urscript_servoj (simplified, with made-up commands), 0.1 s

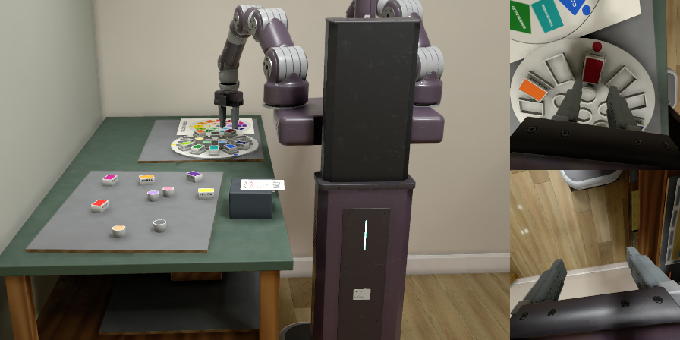R joints -24 36 24 98 0 22 24, 412 -35 77, 0 0 -100, 0 100 0, 94. L joints 18 51 25 58 0 44 133, 543 350 72, 2 1 -100, -48 -87 -1, 39. Torso joints 738. Base. Camera -1643 347 637, 95 -4 -32, -4 -100 0
right: servoj([-0.4116, 0.6243, 0.4264, 1.7044, -0.0014, 0.3872, 0.4129])
right: rq_move(0)
left: servoj([0.3213, 0.8926, 0.4434, 1.0196, -0.0010, 0.7668, 2.3154])
left: rq_move(148)
set_torso([0.738])
set_base([0.000, 0.000, 0.0000])

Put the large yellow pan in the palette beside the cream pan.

left: servoj([0.3714, 0.7191, 0.5567, 1.2091, 0.0040, 0.6441, 2.3109])
left: rq_move(119)
set_base([0.000, 0.000, -0.0002])
